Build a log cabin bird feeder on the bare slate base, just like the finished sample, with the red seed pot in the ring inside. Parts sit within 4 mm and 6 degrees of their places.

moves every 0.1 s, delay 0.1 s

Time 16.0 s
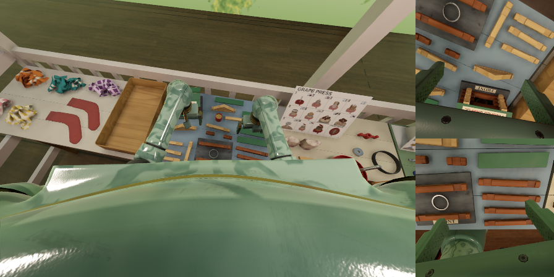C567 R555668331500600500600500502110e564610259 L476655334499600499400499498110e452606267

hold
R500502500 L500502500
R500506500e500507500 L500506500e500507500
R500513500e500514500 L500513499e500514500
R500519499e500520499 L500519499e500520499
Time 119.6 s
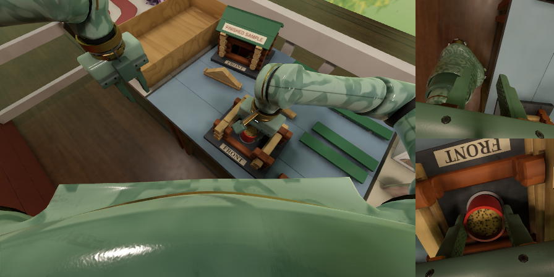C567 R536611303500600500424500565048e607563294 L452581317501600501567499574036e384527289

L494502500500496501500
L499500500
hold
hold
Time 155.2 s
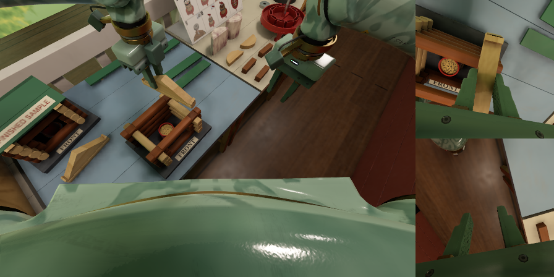C567 R549582319500600500434500575036e615542294 L468582327499600500556501583022e401521301

L516507492500510499500
L507503496
R500499499 L502500498500501500500
L500499499
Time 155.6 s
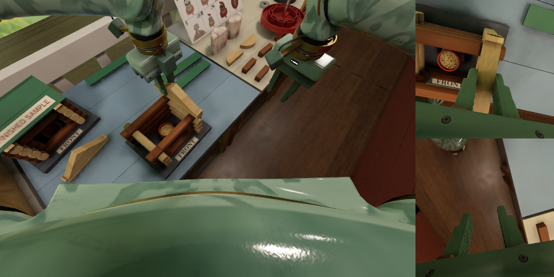C567 R549582319500600500434500575036e615542294 L472584325500600500563500578022e404523303

hold
L499501500
L498505500
L498509499499499501500
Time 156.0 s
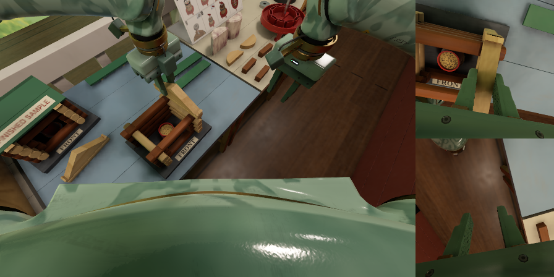C567 R549582319500600500434500575036e615542294 L472586325499600500563501578022e404524303

L499512499
L500511499
L500508499
hold
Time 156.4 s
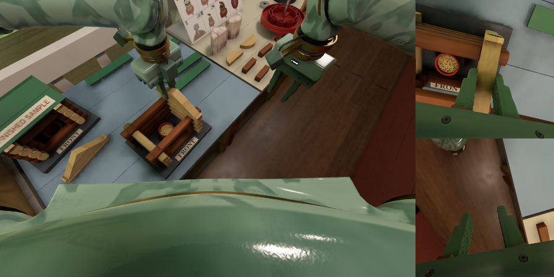C567 R549582319500600500434500575036e615542293 L472590325499600499562502578022e404526303

L500501500
hold
hold
hold
R500491499 L500500499500500500514
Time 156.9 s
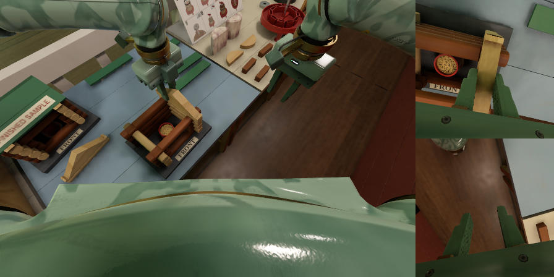C567 R549582319500600500434500575036e615542293 L472590325499600499562502578022e404527304

R500482499 L500498499
R500478500 L500490499
R500481500 L500480500
R500488499 L500471500501500500500
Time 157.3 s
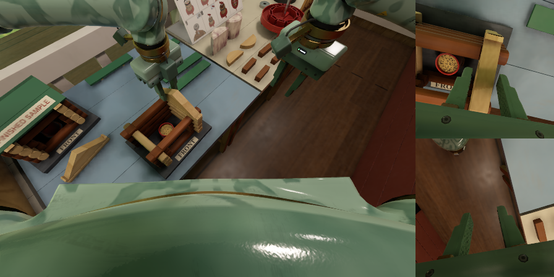C567 R549574319500600500434500575036e615536294 L472586325499600499562502578036e404524303

L500466500
L500469499501500499500
L500476499
R500499500 L500487499
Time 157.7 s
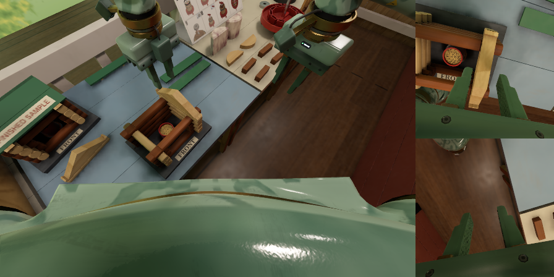C567 R549573319500600500434500575036e615535294 L472574325500600501562500578036e404516301

hold
hold
hold
hold
L500499500 B500499503
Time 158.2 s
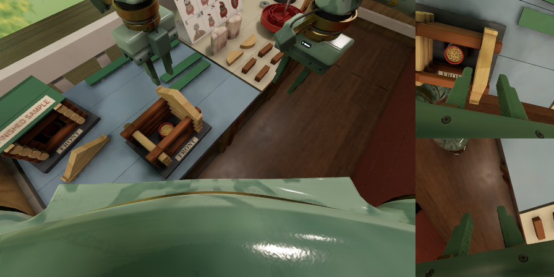C567 R549573319500600500434500575036e615535294 L472573325500600500562500578036e404516301

B500497508
B499495514
B499494520
B499492526
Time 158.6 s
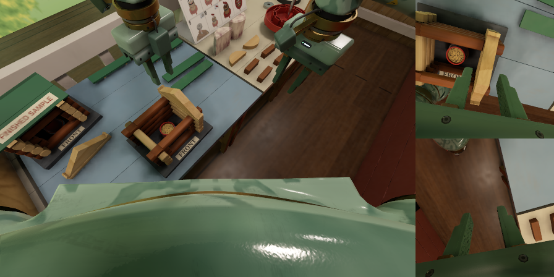C567 R549573319500600500434500575036e615535294 L472573325500600500562500578036e404515301

B499489533
B499487539
B499486544
B499484549
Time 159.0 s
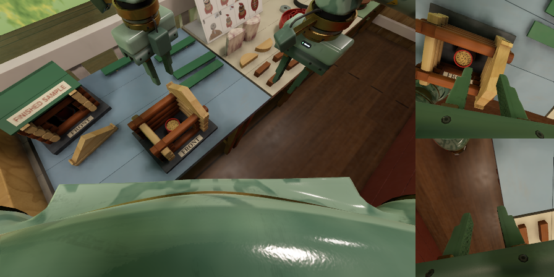C567 R549573319500600500434500575036e615535294 L472573325500600500562500578036e404515301

B499482554
B499481559
B499479564
B499478568
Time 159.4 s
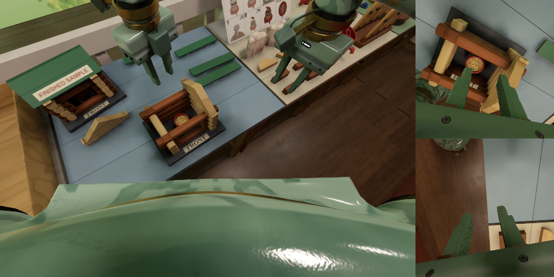C567 R549573319500600500434500575036e616535291 L472573325500600500562500578036e405515304

B498477571
B498475575
B499474577
B499473581
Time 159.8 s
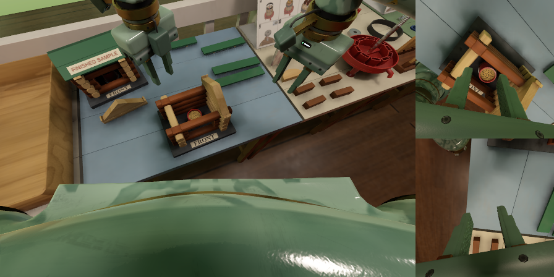C567 R549573319500600500434500575036e615535294 L472573325500600500562500578036e404516301

L500500500 B499473583
B499472586
B499472586
B499472586
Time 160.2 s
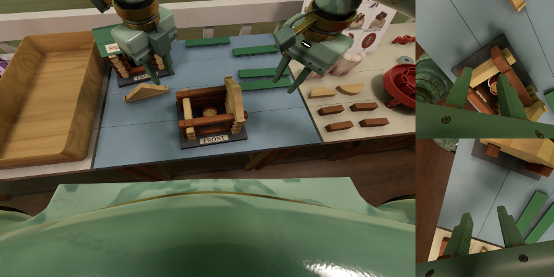C567 R549573319500600500434500575036e615535294 L472573325500600500562500578036e404516301

B499472587
R500500500 B499471588
B499471588
B499472587
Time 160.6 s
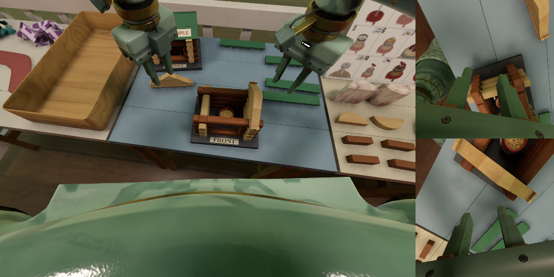C567 R549573319500600500434500575036e615535294 L472573325500600500562500578036e404516301

B498472585
B498472584
B499473582
B499474579
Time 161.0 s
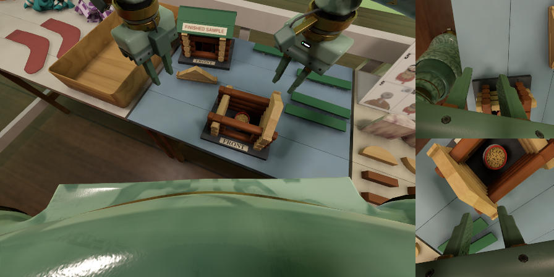C567 R549573319500600500434500575036e615535294 L472573325500600500562500578036e404516301

B499475577
B499476574
B499477570
B499478566
